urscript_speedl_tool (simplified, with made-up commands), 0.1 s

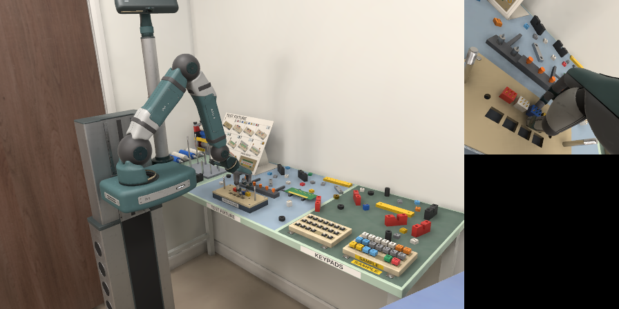R 17 610 1421, 3 100 -1, 82 -2 58, 10, tips 16 28 125, 16 62 126, 7 45 62. Base. Camera 1518, -2 30 96, 100 6 0

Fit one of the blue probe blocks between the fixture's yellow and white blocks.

speedl(in_tool([-0.012, 0.002, -0.090, -0.07, -0.03, 0.11]), a=5)
rq_move(227)
set_thumb([-0.005, 0.016, -0.004])
set_index([0.009, 0.008, 0.000])
set_middle([0.000, 0.000, 0.021])
set_base([0.000, 0.000, 0.00])
